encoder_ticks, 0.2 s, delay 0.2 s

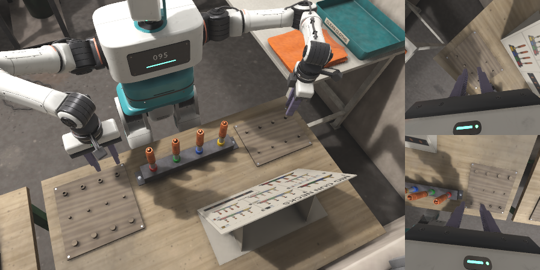R joints 143 50 -125 111 -58 87 47, 393 -250 217, 0 0 -100, 6 -100 0, 45. L joints 103 78 -85 110 100 -106 -85, 380 395 168, 0 0 -100, 87 -48 0, 29. Torso joints 354. Base. Camera 831 -149 991, -47 22 -85, 37 93 3
3672,2620,621,3314,1387,3040,2579,45,3224,2934,1085,3305,3180,839,1082,29,354,0,0,2048

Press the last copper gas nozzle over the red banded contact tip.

done
